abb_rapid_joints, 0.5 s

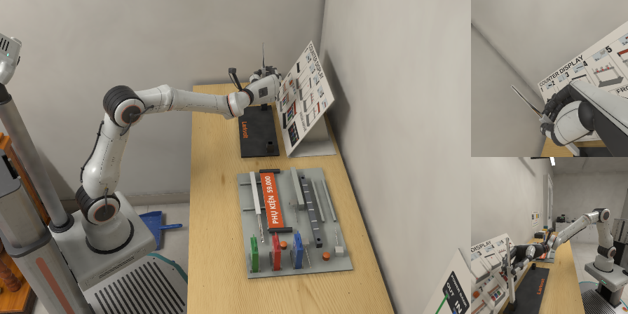R joints 2 21 98 128 32 -72, 859 114 203, 57 79 -23, 82 -57 6, 10, tips 23 51 176, 34 83 178, 9 82 178, -15 61 79, -31 60 73. Torso joints 350. Base. Camera -112 -1056 1168, 42 60 -68, 80 -60 -3
MoveAbsJ [1.9,21.2,98.2,128.3,32.0,-71.8], vmax, fine, tool0;
g_MoveTo 9.8;
Set_thumb [22.7,51.2,176.2];
Set_index [34.1,82.7,177.9];
Set_middle [9.5,81.9,177.6];
Set_ring [-14.7,60.6,79.3];
Set_little [-31.4,59.6,72.5];
Set_torso [349.8];
Set_base [0.0,0.0,0.0];

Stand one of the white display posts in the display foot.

MoveAbsJ [1.9,20.8,98.5,128.4,31.9,-71.9], vmax, fine, tool0;
g_MoveTo 0.0;
Set_thumb [23.7,70.7,169.6];
Set_index [31.7,72.7,174.9];
Set_middle [8.3,72.5,173.7];
Set_ring [-14.2,60.4,79.3];
Set_little [-30.8,59.5,72.6];
Set_base [-0.2,0.1,0.0];
